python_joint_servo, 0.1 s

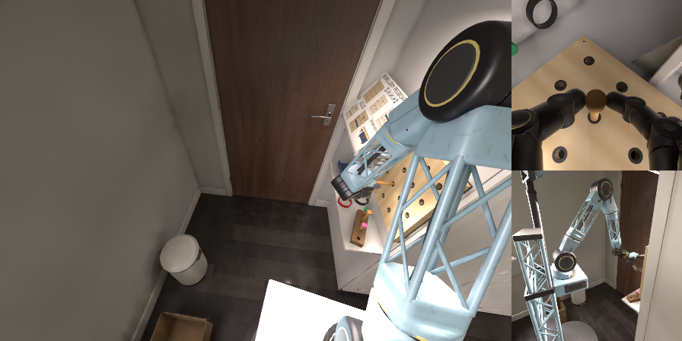R joints -1 30 5 134 54 -51 -46, 701 -109 274, 67 -55 -49, 64 10 76, 21, tips 0 -24 175, 30 98 175, 0 20 178, -30 98 176. Torso joints 507. Base. Camera 17 227 939, 66 20 -73, 29 -96 0
arm.servo_j([-0.024, 0.516, 0.079, 2.337, 0.937, -0.892, -0.802])
arm.gripper.move(0.021)
arm.move_thumb(0.000, -0.024, 0.175)
arm.move_index(0.030, 0.098, 0.175)
arm.move_middle(0.000, 0.020, 0.178)
arm.move_ring(-0.030, 0.098, 0.176)
torso.move(0.507)
base.move(0.000, 0.000, 0.000)

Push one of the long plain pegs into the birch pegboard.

arm.gripper.move(0.024)
arm.move_thumb(0.000, -0.027, 0.175)
arm.move_index(0.030, 0.098, 0.176)
arm.move_middle(0.000, 0.022, 0.178)
